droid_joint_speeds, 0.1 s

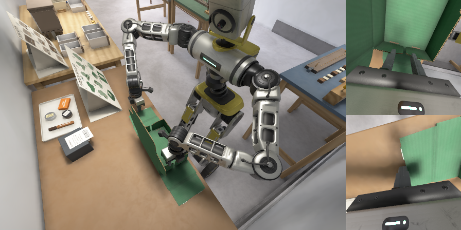R joints 91 56 -124 114 -103 58 -111, 363 -244 30, 0 3 -100, 12 99 3, 0. L joints 65 42 -79 108 -111 88 -33, 412 154 82, 4 -1 -100, -99 11 -4, 40. Torso joints 420. Base. Camera 622 379 806, -40 -47 -79, -79 62 3

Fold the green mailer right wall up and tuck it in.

[-0.03, 0.40, 0.15, 0.02, 0.43, -0.38, -0.61, 1.00, 0.00, 0.00, 0.00, -0.01, 0.00, 0.00, -0.01, 0.61, 0.000, 0.000, 0.000, 0.00]
